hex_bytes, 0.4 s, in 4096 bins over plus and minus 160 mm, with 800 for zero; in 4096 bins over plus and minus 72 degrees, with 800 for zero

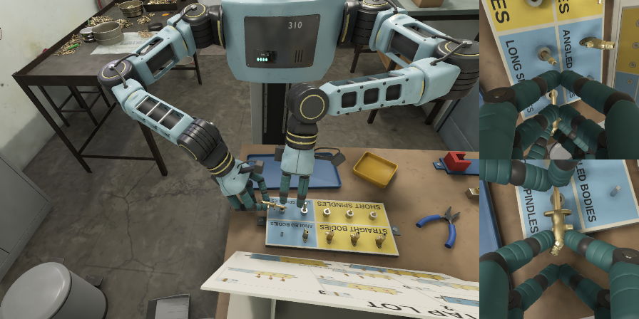R 13 536 344, 53 83 -16, -30 0 -96, 6, tips 19 -10 130, 19 11 130, -19 5 130, -19 -6 130. L 90 499 330, -9 93 -36, -23 -37 -90, 0, tips 19 7 131, 19 -6 131, -19 -6 131, -19 7 130. Base. Camera 567, -4 74 67, 100 6 0

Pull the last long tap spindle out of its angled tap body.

8038078318017FB809FFF80080080080D7FF8008008008008008008007F77AE8B3800800800FFA8008008008008008008007F47FD800800800800800800
